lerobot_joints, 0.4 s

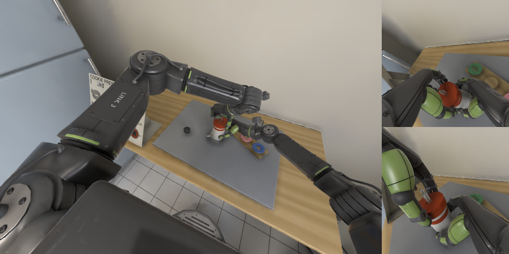R joints 59 24 -76 69 122 -34 0, 530 56 75, -40 75 -53, 89 46 0, 53, tips 15 12 124, 24 80 125, 6 80 125, -10 43 56, -22 42 51. L joints 99 11 -107 88 69 -97 127, 528 59 152, 0 0 -100, -65 -76 0, 68, tips 15 -5 125, 24 -88 126, 6 -87 126, -10 -40 66, -21 -39 60. Torso joints 461. Base. Camera 96 29 586, 60 26 -76, 39 -92 0
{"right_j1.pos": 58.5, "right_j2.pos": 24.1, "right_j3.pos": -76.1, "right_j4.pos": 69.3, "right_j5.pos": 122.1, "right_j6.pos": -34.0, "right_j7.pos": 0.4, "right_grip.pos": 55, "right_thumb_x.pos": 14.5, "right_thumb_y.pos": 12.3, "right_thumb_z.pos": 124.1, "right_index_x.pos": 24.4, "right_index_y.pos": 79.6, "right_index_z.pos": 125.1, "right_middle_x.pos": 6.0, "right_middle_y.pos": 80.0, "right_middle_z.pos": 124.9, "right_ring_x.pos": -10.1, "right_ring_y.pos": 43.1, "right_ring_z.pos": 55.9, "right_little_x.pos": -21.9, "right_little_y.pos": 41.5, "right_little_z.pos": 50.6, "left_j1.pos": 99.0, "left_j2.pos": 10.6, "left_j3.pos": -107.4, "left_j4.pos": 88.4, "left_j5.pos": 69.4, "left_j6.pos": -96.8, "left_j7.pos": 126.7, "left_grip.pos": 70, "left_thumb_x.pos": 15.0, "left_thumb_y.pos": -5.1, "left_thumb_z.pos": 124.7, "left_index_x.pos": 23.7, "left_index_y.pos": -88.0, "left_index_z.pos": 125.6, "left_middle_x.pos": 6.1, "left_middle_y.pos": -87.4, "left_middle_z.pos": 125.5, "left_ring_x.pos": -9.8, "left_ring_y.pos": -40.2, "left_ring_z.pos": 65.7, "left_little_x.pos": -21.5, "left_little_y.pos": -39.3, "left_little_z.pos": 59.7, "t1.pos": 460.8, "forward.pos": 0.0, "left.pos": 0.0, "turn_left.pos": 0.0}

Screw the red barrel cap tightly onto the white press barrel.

{"right_j1.pos": 58.6, "right_j2.pos": 24.1, "right_j3.pos": -76.1, "right_j4.pos": 69.3, "right_j5.pos": 122.1, "right_j6.pos": -34.0, "right_j7.pos": 0.5, "right_grip.pos": 40, "right_thumb_x.pos": 16.3, "right_thumb_y.pos": 39.7, "right_thumb_z.pos": 118.9, "right_index_x.pos": 22.6, "right_index_y.pos": 65.9, "right_index_z.pos": 123.5, "right_middle_x.pos": 5.5, "right_middle_y.pos": 68.1, "right_middle_z.pos": 122.0, "right_ring_x.pos": -10.2, "right_ring_y.pos": 43.3, "right_ring_z.pos": 55.8, "right_little_x.pos": -21.1, "right_little_y.pos": 40.8, "right_little_z.pos": 51.3, "left_j1.pos": 101.3, "left_j2.pos": 16.6, "left_j3.pos": -109.5, "left_j4.pos": 97.1, "left_j5.pos": 63.4, "left_j6.pos": -85.6, "left_j7.pos": 112.8, "left_grip.pos": 50, "left_thumb_x.pos": 15.3, "left_thumb_y.pos": -16.1, "left_thumb_z.pos": 124.7, "left_index_x.pos": 22.9, "left_index_y.pos": -82.1, "left_index_z.pos": 125.6, "left_middle_x.pos": 5.9, "left_middle_y.pos": -81.4, "left_middle_z.pos": 125.0, "left_ring_x.pos": -9.8, "left_ring_y.pos": -40.2, "left_ring_z.pos": 63.7, "left_little_x.pos": -21.5, "left_little_y.pos": -39.3, "left_little_z.pos": 57.7, "t1.pos": 460.1, "forward.pos": 0.0, "left.pos": -0.1, "turn_left.pos": 0.0}
